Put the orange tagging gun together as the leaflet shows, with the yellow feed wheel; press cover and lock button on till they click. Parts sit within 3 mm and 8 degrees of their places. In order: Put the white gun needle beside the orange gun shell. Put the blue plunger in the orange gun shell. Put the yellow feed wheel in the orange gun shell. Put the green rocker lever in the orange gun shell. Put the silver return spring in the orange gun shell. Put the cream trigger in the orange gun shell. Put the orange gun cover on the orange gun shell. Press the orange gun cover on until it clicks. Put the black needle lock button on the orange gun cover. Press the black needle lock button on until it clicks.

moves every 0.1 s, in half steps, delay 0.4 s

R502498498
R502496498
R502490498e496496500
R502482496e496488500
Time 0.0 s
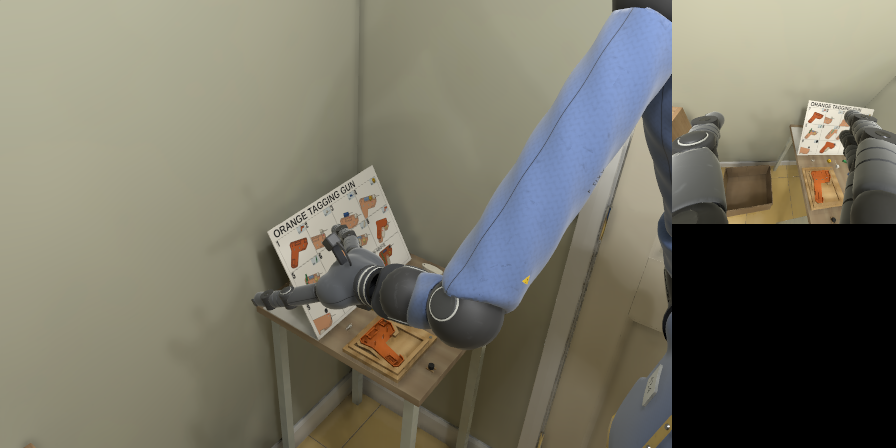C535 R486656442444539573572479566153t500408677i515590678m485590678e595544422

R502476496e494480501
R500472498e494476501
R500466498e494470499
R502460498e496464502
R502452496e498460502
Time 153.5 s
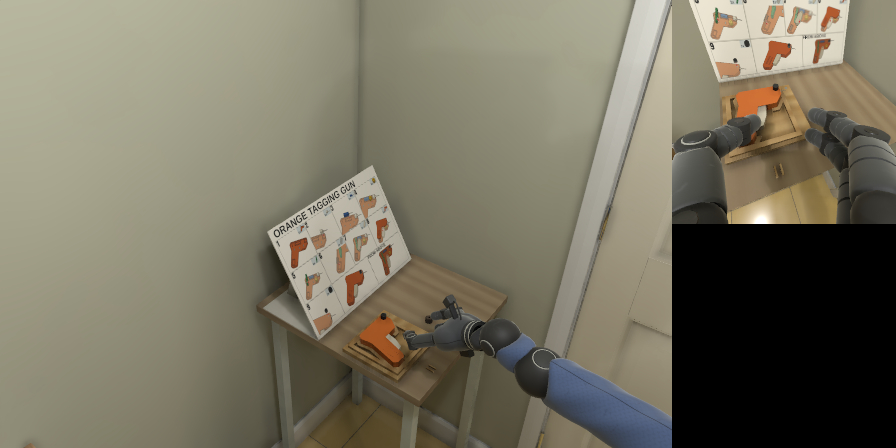C535 R547742495458558570586500551060t500458677i515541678m485541678e664704354

hold
hold
hold
hold
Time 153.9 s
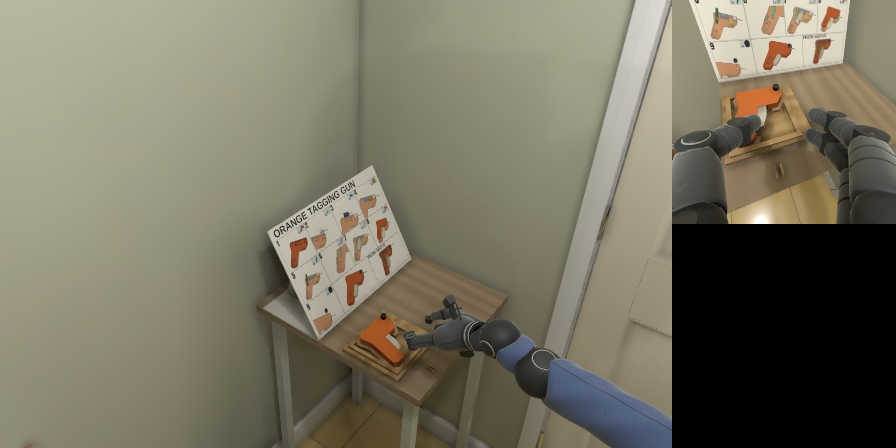C535 R547742495458557570586500551060t500458677i515541678m485541678e664704354

hold
hold
hold
hold
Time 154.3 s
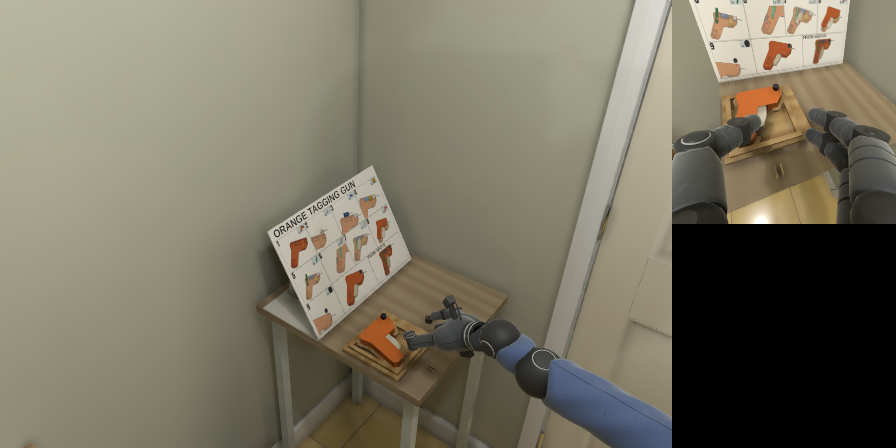C535 R547742495458557570586500551060t500458677i515541678m485541678e664704354

done
